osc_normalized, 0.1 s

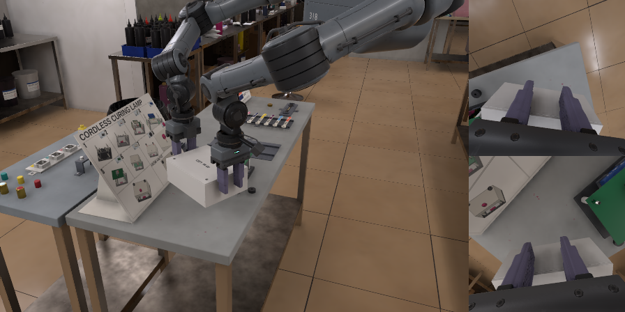R 425 -207 158, 0 -1 -100, -96 -27 0, 41. L 365 4 156, -1 1 -100, 96 27 0, 41. Base. Camera 739 842 693, -37 -82 -44, -91 42 0

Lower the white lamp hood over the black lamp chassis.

[-0.074, -0.006, -0.001, 0.001, 0.003, -0.154, 0.14, 0.045, 0.005, 0.001, 0.000, -0.001, -0.149, 0.15, 0.000, 0.000, 0.000]
